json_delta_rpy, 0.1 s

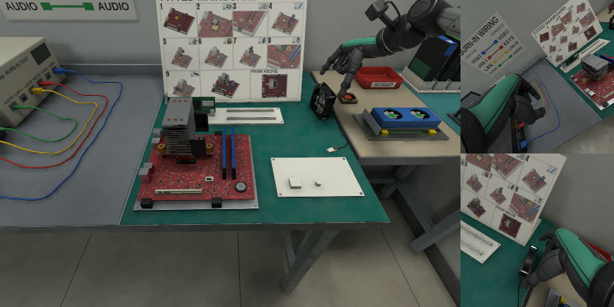R 745 -288 102, -3 33 -94, 99 13 1, 69, tips 15 -10 124, 15 104 124, 6 43 74, -10 41 66, -21 39 59. L 453 324 276, 8 -9 -99, -99 10 -9, 10, tips 15 -29 124, 15 -64 125, 6 -44 75, -10 -40 66, -21 -39 60. Base. Camera 191 -2 401, 70 -2 -72, -2 -100 1

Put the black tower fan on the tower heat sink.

{"right": {"position": {"x": 0.6, "y": 2.6, "z": -7.5}, "rotation": {"roll": 0.2, "pitch": 0.0, "yaw": -0.2}}}
